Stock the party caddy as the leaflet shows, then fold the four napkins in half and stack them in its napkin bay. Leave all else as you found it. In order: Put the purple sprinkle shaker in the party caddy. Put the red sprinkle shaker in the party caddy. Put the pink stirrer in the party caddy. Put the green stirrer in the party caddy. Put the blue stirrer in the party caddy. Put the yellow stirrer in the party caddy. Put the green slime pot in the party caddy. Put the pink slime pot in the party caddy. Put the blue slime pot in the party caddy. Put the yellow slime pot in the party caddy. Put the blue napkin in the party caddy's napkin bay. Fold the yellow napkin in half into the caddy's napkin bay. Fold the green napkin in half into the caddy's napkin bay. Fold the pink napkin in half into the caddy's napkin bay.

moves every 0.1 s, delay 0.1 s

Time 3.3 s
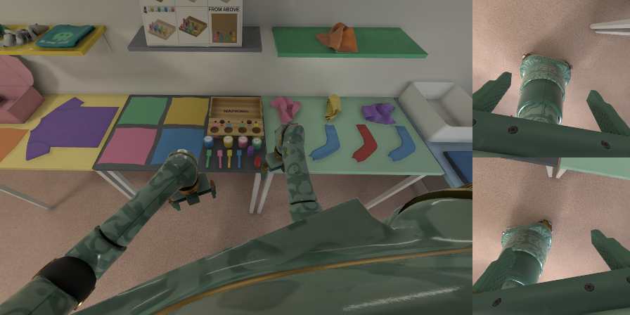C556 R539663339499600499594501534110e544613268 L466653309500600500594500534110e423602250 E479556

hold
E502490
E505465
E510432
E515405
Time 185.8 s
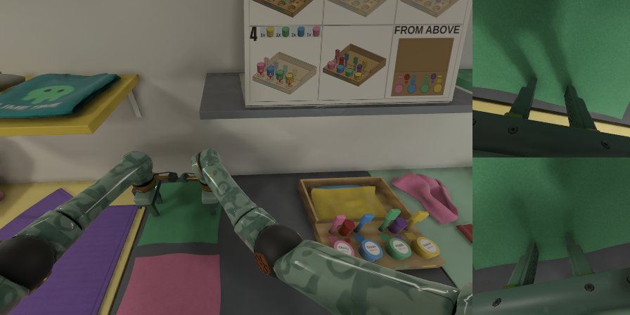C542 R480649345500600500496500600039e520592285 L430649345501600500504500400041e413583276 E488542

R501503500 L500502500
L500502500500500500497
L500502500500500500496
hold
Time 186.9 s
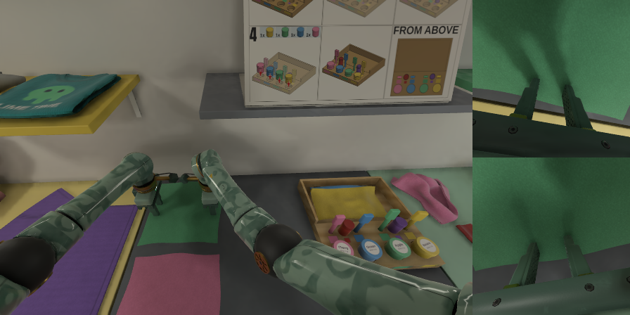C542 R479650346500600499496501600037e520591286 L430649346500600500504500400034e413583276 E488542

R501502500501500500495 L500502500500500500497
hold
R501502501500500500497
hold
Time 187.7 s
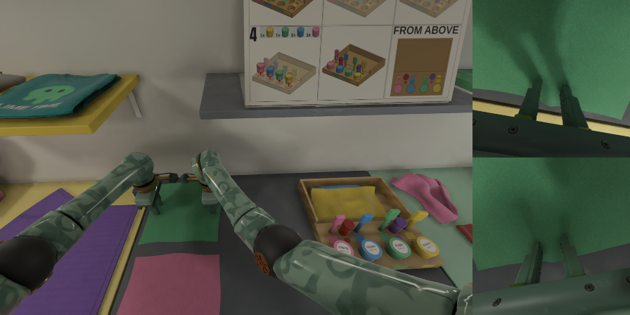C542 R479650345500600500496500600027e520592286 L430649346500600500504500400027e413583276 E488542

hold
hold
R501502501500500500497 L500502500500500500497
L500502500500500500497
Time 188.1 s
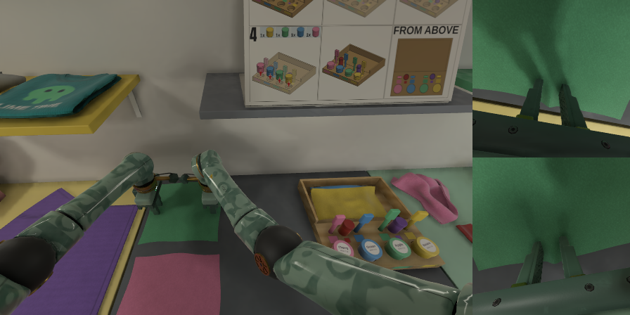C542 R479650345500600500497500600022e520592286 L430649346500600500504500400022e413583276 E488542

R501502501501500500497 L500502500500500500497
hold
hold
R501502501500500499497 L500502499500500499496
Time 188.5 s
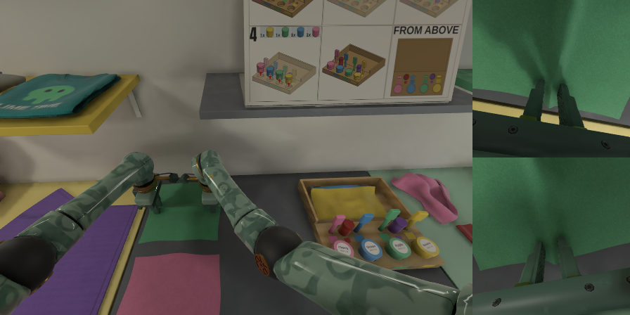C542 R479650346499600500497500600020e520592285 L430649346500600501504501400020e413583276 E488542

hold
R501502500500499500497
hold
R501502500500500500500
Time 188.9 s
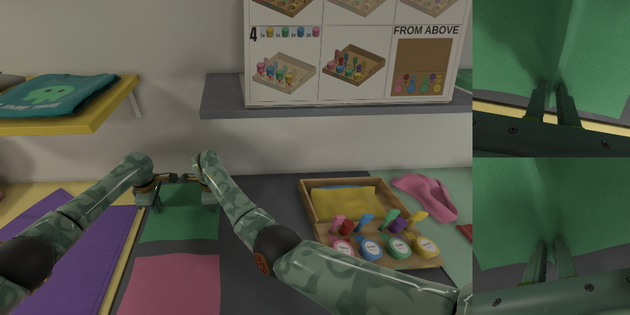C542 R479650346500600500496500600015e520592285 L430649346500600501504501400016e413583276 E488542

hold
R501502500500500500496 L500502499499500500495
hold
hold
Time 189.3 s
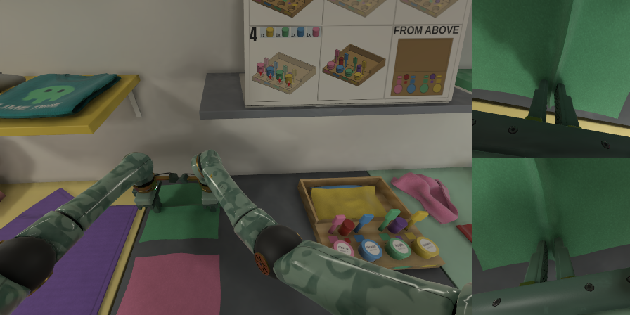C542 R479650346499600500496500600011e520592285 L430649346500600500504500400012e413583276 E488542

hold
R501502500500500499496 L499502499500500500496
hold
L499502499500500500497
hold
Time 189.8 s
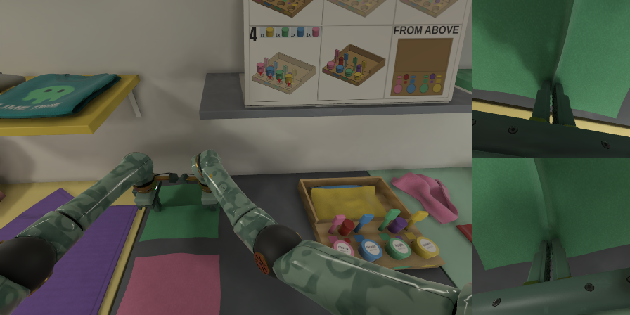C542 R479650346500600500496500600006e520592286 L430649346500600501503501400002e413583276 E488542

R501502500500500500495
hold
hold
hold
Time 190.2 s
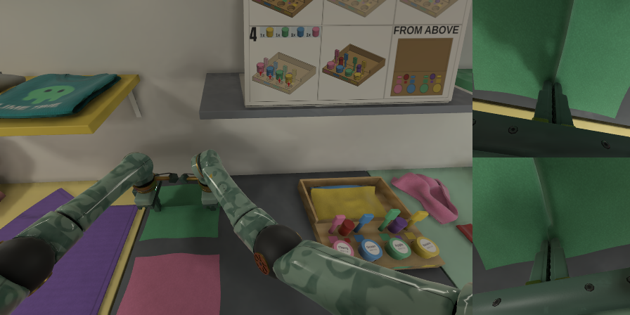C542 R479650346500600500496500600002e520592286 L430649346501600501503501400002e413583276 E488542

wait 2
R502497500502500500500e506504500 L499497500501499500500
R502491500503500500500e509507499 L499492499503499501500
R501487499504500500500e509507499 L500487499504500501500
R500485499505500500500e507507498 L500484499504500500500
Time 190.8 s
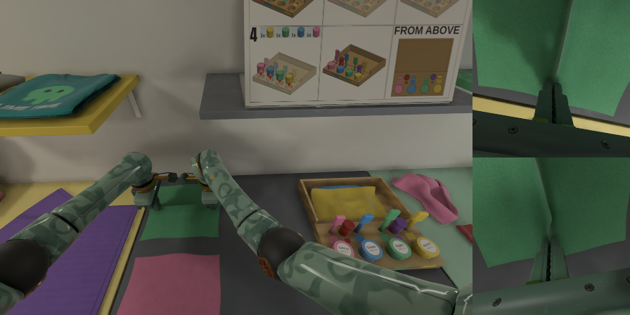C542 R480646345500600504496496600002e523594285 L430646345500600505504505400002e410583274 E488542

R500484499504500500500e505506497 L500483499504500500500
R501484498504500500500e505506497 L500484499505500500500
R500484498507500500500e505508495 L500485499507500500500
R500485499509500500500 L500485498508500500500
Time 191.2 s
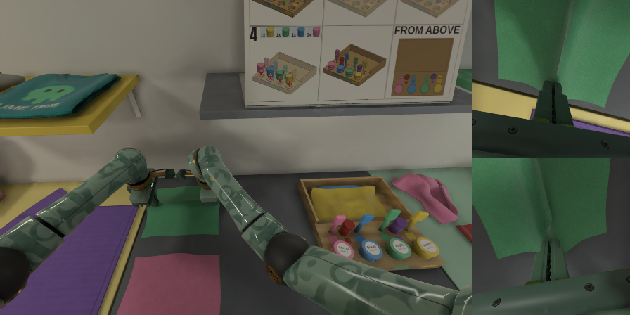C542 R480639345499599513496487599002e525598283 L430639345500599513504513401002e404583270 E488542

R501486498509500500500 L500485498509500500500
R501485498509500500500 L501485498509500500500
R500486498509500500500 L500486498509500501500
R500486497509500500500 L500486497510500501500
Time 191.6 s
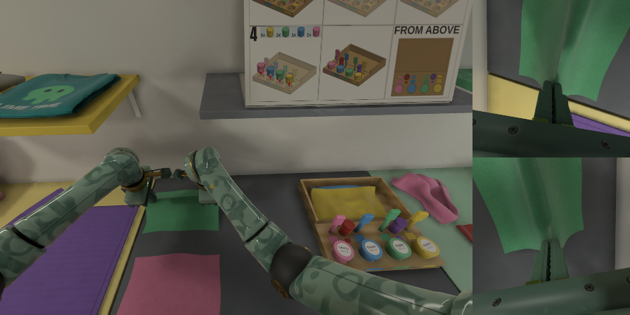C542 R480633344499596527496473596002e528601279 L430632344499596527504527404002e397583265 E488542

R501485497510500500500 L501485497510500500500
R501485496510500501500 L501485497509500500500
R501485495509500501500e508507494 L501485495509500500500
R502484494509501500500 L502483494510500500500
